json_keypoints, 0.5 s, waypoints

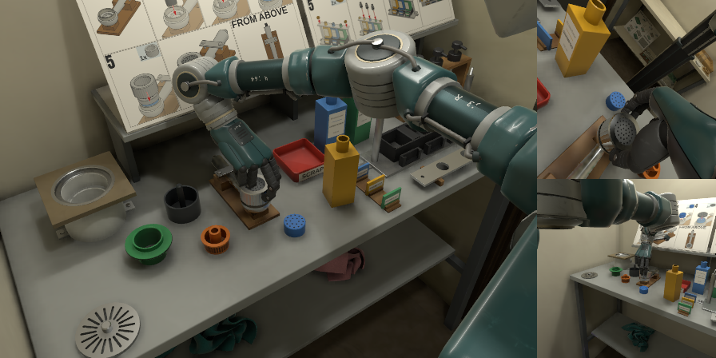R 577 -191 77, -1 2 -100, -100 -5 1, 52, tips 15 13 124, 24 81 125, 6 80 125, -10 40 59, -21 40 54. Camera 84 276 680, 53 -54 -66, -73 -68 -3
{"arm": {"points": [578.3, -193.3, 197.2, 613.2, -189.4, 76.9, 540.9, -192.8, 77.6], "thumb": [15.2, 13.2, 124.4], "index": [24.0, 80.6, 125.4], "middle": [5.9, 80.5, 125.2], "ring": [-9.7, 40.3, 59.1], "little": [-21.2, 40.1, 53.6]}}

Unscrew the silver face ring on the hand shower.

{"arm": {"points": [577.1, -191.4, 196.8, 587.3, -165.0, 76.6, 564.8, -218.0, 76.9], "thumb": [14.9, 34.2, 121.4], "index": [23.1, 69.3, 124.3], "middle": [5.8, 70.3, 123.3], "ring": [-10.0, 41.3, 57.0], "little": [-21.2, 41.1, 51.6]}}
